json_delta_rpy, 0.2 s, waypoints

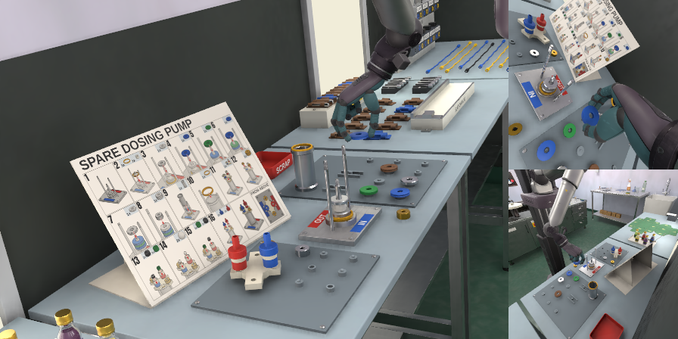R 484 -132 966, 2 -4 -100, 88 47 0, 37, tips 15 21 124, 24 72 125, 6 73 125, -10 43 55, -22 42 51. Base. Camera -12 1119 1369, 50 -80 -32, -86 -49 -13

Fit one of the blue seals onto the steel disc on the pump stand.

{"arm": {"position": {"x": 1.7, "y": 68.3, "z": 20.5}, "rotation": {"roll": 0.4, "pitch": -0.2, "yaw": 8.5}, "grip": 0.23, "thumb": {"thumb_x": 0.9, "thumb_y": 11.1, "thumb_z": -1.7}, "index": {"index_x": -0.5, "index_y": -4.2, "index_z": -0.6}, "middle": {"middle_x": 0.0, "middle_y": -5.0, "middle_z": -1.2}, "ring": {"ring_x": -0.3, "ring_y": 0.4, "ring_z": -0.2}, "little": {"little_x": 0.4, "little_y": -0.1, "little_z": 0.0}}}
